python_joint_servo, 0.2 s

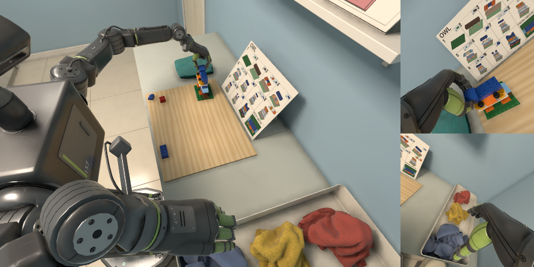R joints 3 124 27 128 -74 64 -128, 369 -262 414, 0 0 -100, 100 0 0, 96, tips 15 -12 123, 21 106 124, 4 106 125, -13 107 122, -28 104 102. L joints 63 76 -67 67 93 -48 -11, 519 580 160, 1 -1 -100, -100 -3 -1, 25, tips 15 -26 124, 24 -66 125, 6 -67 125, -10 -42 56, -22 -42 51. Torso joints 436. Base. Camera 377 -349 820, 7 59 -80, 99 -16 -3
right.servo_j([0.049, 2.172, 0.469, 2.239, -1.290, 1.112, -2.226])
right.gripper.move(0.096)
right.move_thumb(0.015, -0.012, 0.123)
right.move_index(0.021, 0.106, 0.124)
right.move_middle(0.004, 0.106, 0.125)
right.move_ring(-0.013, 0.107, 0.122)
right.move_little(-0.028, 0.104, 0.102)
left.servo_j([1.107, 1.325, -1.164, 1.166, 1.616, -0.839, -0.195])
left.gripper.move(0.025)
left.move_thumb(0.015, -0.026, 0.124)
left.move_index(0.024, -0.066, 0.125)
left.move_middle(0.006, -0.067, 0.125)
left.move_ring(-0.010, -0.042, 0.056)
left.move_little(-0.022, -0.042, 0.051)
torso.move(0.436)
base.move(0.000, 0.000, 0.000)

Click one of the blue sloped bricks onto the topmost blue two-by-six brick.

right.servo_j([0.044, 2.177, 0.472, 2.236, -1.288, 1.110, -2.225])
left.servo_j([1.093, 1.314, -1.170, 1.152, 1.621, -0.829, -0.205])
left.gripper.move(0.011)
left.move_thumb(0.019, -0.059, 0.111)
left.move_index(0.022, -0.050, 0.119)
left.move_middle(0.005, -0.052, 0.119)
